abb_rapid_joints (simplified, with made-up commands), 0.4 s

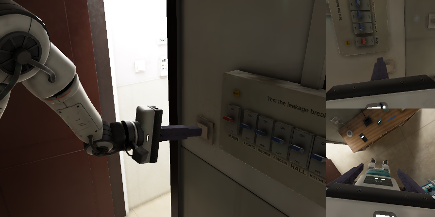R joints 163 -4 -119 53 -14 115 -126, 305 8 1396, 0 0 -100, 0 -100 0, 128. L joints 152 9 119 127 -32 -60 129, 426 643 1201, 81 56 -20, -12 -17 -98, 0. Torso joints 393. Camera 420 29 1506, -12 92 -36, 99 12 -3
T_ROB_R: MoveAbsJ [163.4,-3.8,-119.0,52.8,-13.9,115.1,-125.7], v10, fine, tool0;
T_ROB_R: g_MoveTo 128.0;
T_ROB_L: MoveAbsJ [151.8,8.6,118.6,126.6,-32.0,-59.9,129.0], v10, fine, tool0;
T_ROB_L: g_MoveTo 0.0;
Set_torso [392.8];

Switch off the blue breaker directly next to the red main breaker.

T_ROB_R: MoveAbsJ [163.5,-3.8,-119.0,52.8,-13.9,115.0,-125.7], v10, fine, tool0;
T_ROB_L: MoveAbsJ [152.2,-7.3,117.4,133.0,-35.7,-63.5,137.4], v300, fine, tool0;
